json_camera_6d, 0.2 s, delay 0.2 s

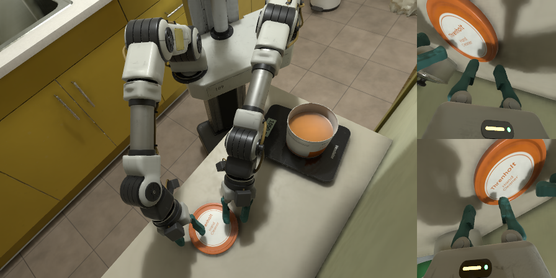R -45 231 613, 45 67 58, 86 -50 -10, 42. L 66 190 620, -5 93 37, 98 -2 17, 27. Camera 674, -15 -52 -84
{"right": {"position": [-0.045, 0.231, 0.613], "rotation": [-0.226, -0.547, 0.806, 0.863, -0.497, -0.096], "gripper": 0.042}, "left": {"position": [0.066, 0.190, 0.620], "rotation": [-0.168, -0.377, 0.911, 0.985, -0.018, 0.174], "gripper": 0.027}}

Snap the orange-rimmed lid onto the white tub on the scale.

{"right": {"position": [-0.041, 0.233, 0.626], "rotation": [-0.226, -0.547, 0.806, 0.863, -0.497, -0.096], "gripper": 0.042}, "left": {"position": [0.068, 0.193, 0.632], "rotation": [-0.168, -0.378, 0.911, 0.985, -0.018, 0.174], "gripper": 0.027}}
